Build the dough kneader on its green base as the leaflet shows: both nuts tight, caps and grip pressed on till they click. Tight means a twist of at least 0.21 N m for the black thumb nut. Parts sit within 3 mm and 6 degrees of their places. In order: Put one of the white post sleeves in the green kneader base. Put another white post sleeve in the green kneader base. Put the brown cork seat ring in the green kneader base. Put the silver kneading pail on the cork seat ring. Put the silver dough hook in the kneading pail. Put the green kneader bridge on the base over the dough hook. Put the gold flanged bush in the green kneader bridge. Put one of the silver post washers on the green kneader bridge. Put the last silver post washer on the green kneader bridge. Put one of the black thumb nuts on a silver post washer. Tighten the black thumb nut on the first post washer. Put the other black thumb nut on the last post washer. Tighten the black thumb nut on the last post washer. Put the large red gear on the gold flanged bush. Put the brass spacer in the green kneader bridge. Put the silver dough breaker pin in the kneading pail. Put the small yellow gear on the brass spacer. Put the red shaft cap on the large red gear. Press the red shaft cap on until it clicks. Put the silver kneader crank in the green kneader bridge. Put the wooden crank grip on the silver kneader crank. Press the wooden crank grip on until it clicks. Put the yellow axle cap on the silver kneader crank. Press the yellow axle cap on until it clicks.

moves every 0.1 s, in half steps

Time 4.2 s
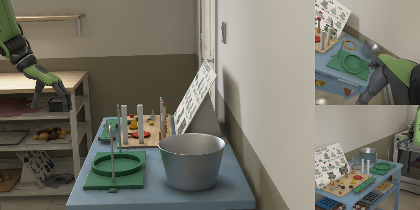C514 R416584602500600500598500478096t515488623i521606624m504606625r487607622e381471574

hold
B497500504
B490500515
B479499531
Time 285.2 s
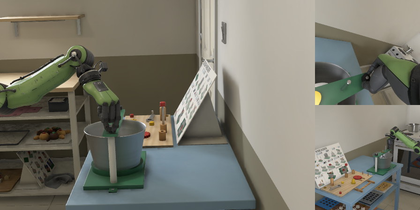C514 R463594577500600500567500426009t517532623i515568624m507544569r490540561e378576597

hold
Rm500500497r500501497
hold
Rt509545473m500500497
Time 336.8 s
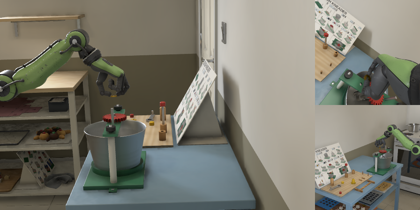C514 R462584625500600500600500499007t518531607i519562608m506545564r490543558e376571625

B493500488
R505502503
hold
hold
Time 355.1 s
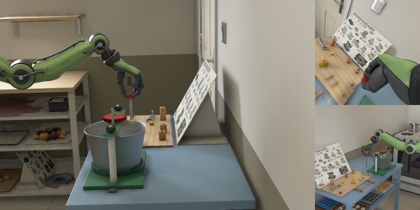C514 R473590667500600500597500526015t516530625i524561626m507561625r490543556e383565644

hold
hold
hold
R500472500
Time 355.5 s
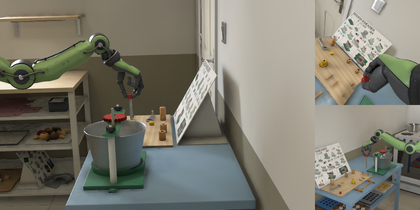C514 R473590667499600500597501526015t516530625i524561626m507561625r490543556e383565644

R500444500
R500412500
R498398499500502500500
R498388489500504500500
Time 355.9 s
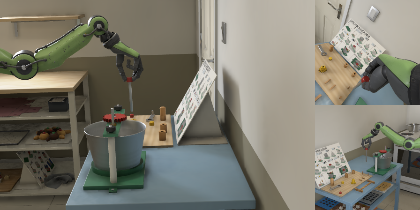C514 R473572667500600500597500525015t516530625i524561626m507561625r490543556e386557644

R496394473500508500500
R493408448500512500500
R489424424500516500500
R485452405500522500500
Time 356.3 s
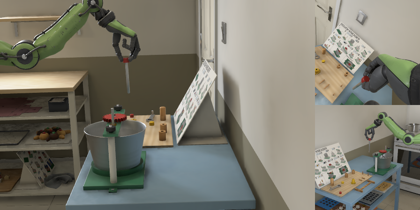C514 R472554655500600500599500515015t516530625i524561626m507560625r490543556e389547640

R481476396500524500500
R477492391499526502500
R473496390499528502500
R470500402499526502500t501510497m500497499
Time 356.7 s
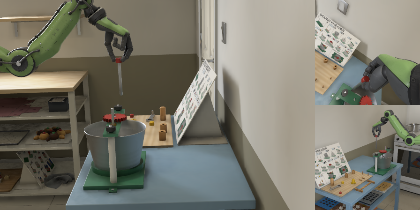C514 R467552633500600500600500496015t516530625i524561626m507560625r490543556e389552628

R473502419500522500500
R482512450500514500500
R491520477500508500500
hold
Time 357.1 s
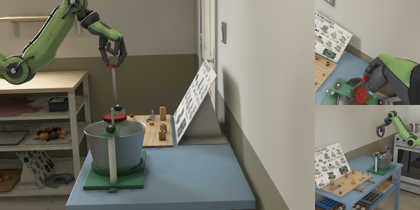C514 R464555624500600500599500486015t516531624i524561626m507561625r490543556e388557622

R501506498
hold
R498500499
hold
hold
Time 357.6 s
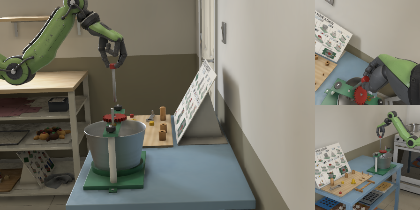C514 R464555624500600500599500486015t516531624i524561626m507561625r490543556e388557621

hold
R501524503
R500546504
R500552504500500500500
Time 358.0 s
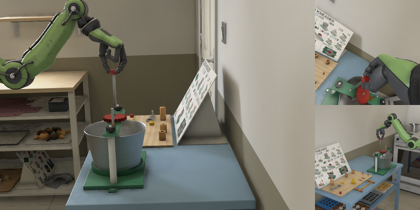C514 R464561624500600500599500486015t516531624i524561626m507561625r490543556e387561622

R501540503
R501528503
R499518502
R499514502
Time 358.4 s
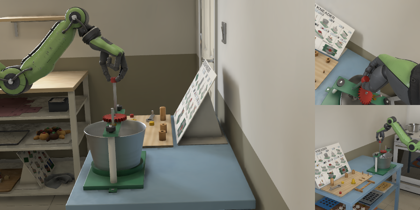C514 R464567624500600499599500486015t516531624i524561626m507561625r490543556e385566621

R500512500
R500506500
R500500500500502500500
hold
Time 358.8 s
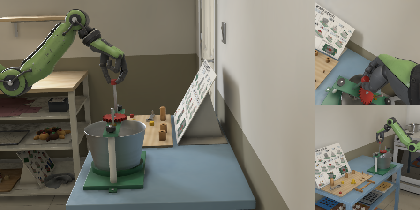C514 R464568624500600500599500486015t516531624i524561626m507561625r490543556e384567621

R500498500500500500500
R500502500
R499514497
R500530496500502500500
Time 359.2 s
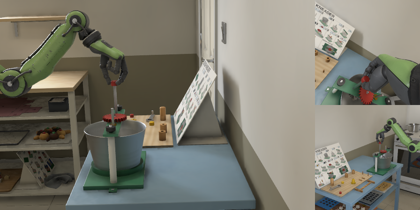C514 R464570624500600499599500486015t516531624i524561626m507561625r490543556e384567621

R500546496
R501558498500502500500
R500570500500502500500
R499574502
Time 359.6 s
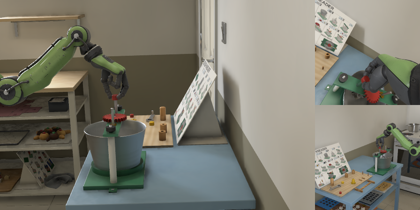C514 R464583624500600500599500484015t516531624i524561626m507561625r490543556e380574620

R497568501
R498556499
R500538500
R499524502
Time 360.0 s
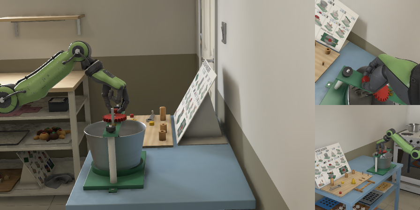C514 R464594624500600499599500484015t516531624i524561626m507561625r490543556e376580620

R499510502
hold
hold
hold
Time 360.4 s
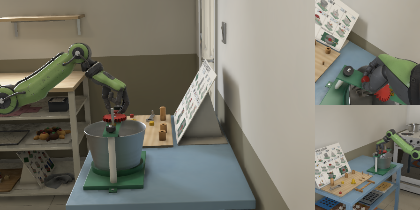C514 R464594624500600500599500484015t516531624i524561626m507561625r490543556e376581620

R500500500t500505499i500496499m500499500
Rt500499500i500499500m500499500
Rt500498500i500502500m500501500
Rt500497500i499503500m500503500
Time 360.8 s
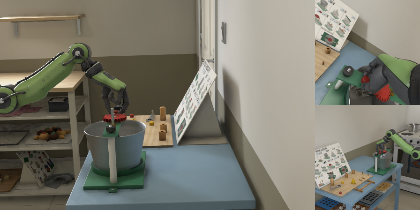C514 R464595624500600500599500484018t515529625i524563626m507562625r490543556e376581620

Rt500497500i499504500m500504500
Rt500494500i500508500m500507500r500499502
Rt500496500i500506500m500506500r500498506
Rt500498500r500497507
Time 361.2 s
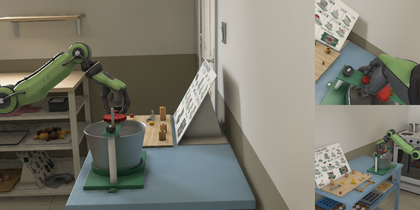C514 R464594624500600499599500484031t515524625i524570626m507569625r490541559e376581620

Rr500498506
Rr500500505
hold
Rr500500502
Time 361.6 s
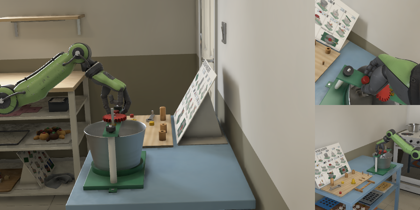C514 R464595624500600499599500484031t515524625i523570626m507570625r490541565e376581620

R500486500
R500460500
R500442500
R499440502
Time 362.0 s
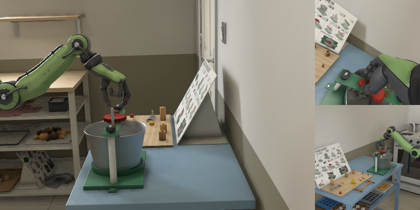C514 R464586624500600500599500484031t515524625i523570626m507570625r490540566e378578620

R499456502
R500478500
R500494500
hold
hold
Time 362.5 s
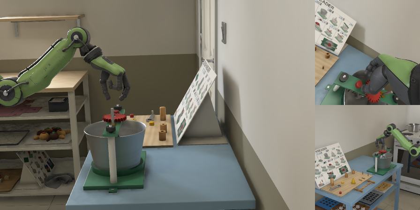C514 R464582624500600500599500484031t515524625i523570626m507570625r490540566e380575620

R500500500 B502500505
B509500519
R502502501 B518501539
R506504506 B526501555
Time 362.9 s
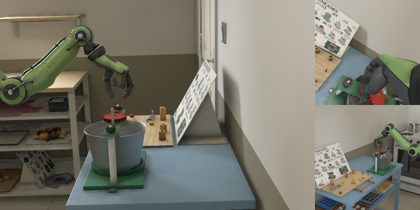C514 R468581632500600500599500489031t515524625i523570626m507570625r490540566e385575626

B528502561
B526501556
R497496501500500500500 B519501543
R495494497 B510501522
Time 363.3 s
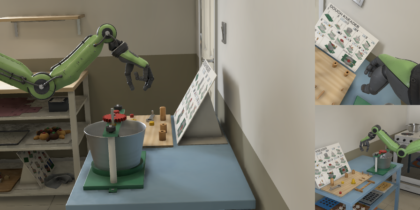C514 R483582664499600500600501504031t515524625i523570626m507570625r490540566e401575644

R496496495
hold
hold
hold
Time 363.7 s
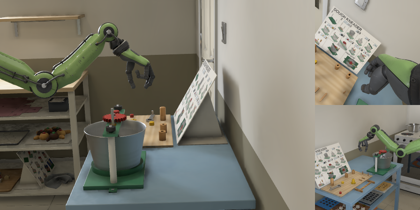C514 R483582666500600500600500505031t515524625i523570626m507570625r490540566e402575645

R501502503
hold
hold
hold
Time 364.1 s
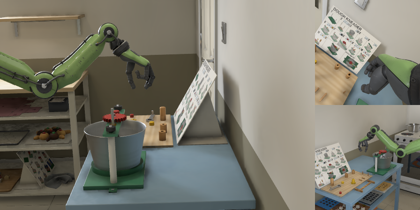C514 R483582666500600500600500505031t515524625i523570626m507570625r490540566e401575645

hold
R499502523500492500500t500498500i500501500m500502500 B500500500
R497502550500484500500t500497500i500503500m500504500
R494502577500478500500t500497500
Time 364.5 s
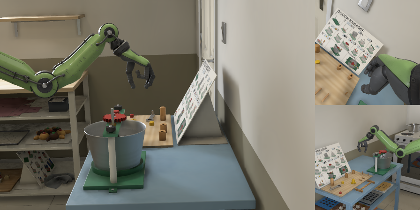C514 R483582671500600500599500510034t515522625i523571626m507571625r490540566e401575648

R491504592500474500500
R488506601500470500500
R482506602500470500500
R478508602500470500500i500500499
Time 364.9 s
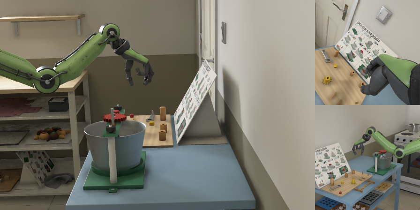C514 R480583690500600500595501530038t515521625i523573626m507574625r490540566e400573659

R473514601500470500500
R472528596500472500500
R474546585500476500500
R479568570502482501500
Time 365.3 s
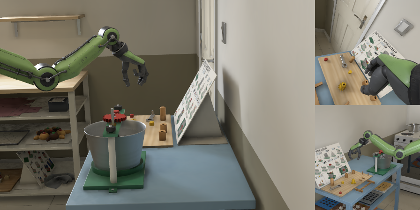C514 R475589710499600499587501549038t515521625i523573625m507574625r490540566e396572669

R484584551501486498500
R491596530501492498500
R493600515
R497592505
